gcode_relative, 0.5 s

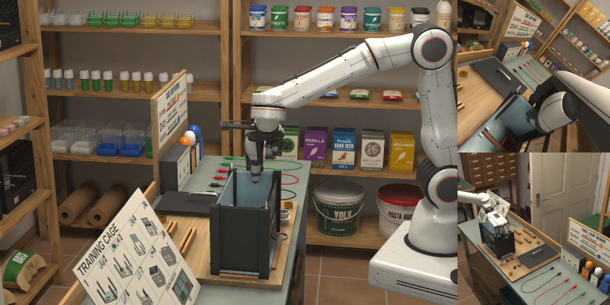R 552 111 200, 5 -9 -99, 54 -83 11, 4, tips 24 55 175, 33 83 178, 8 78 176, -15 61 79, -31 59 73. Base. Camera -323 1701 889, 49 -81 -32, -86 -52 -1

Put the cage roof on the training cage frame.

G91 G1 X0.4 Y0.4 Z10.6 A0.0 B0.0 C0.0 S20.2
M100 (thumb) -1.4 -7.8 1.2
M100 (index) 0.0 3.5 0.0
M100 (middle) 1.0 8.3 1.5
M100 (ring) -0.3 -2.7 11.3
M100 (little) 0.1 -3.4 8.2
